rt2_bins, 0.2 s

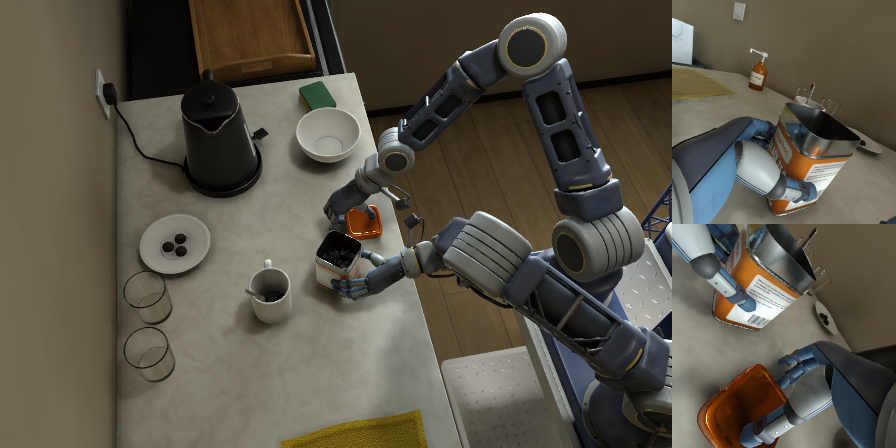R 600 -385 22, -2 0 -100, 99 12 -2, 65, tips 14 -17 100, 17 74 108, 3 46 106, -10 61 103. L 626 -257 54, 74 -58 -35, -61 -79 0, 68, tips 13 0 104, 18 -81 105, 4 -81 105, -11 -80 102. Camera 769 359 1178, -11 -54 -84, -98 18 1

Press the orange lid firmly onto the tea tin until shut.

0 128 126 135 128 128 128 0 128 126 128 128 138 125 127 155 127 128 142 127 128 128 128 128 128 128 87 128 128 128 128 128 128 128 128 128 128 128 128
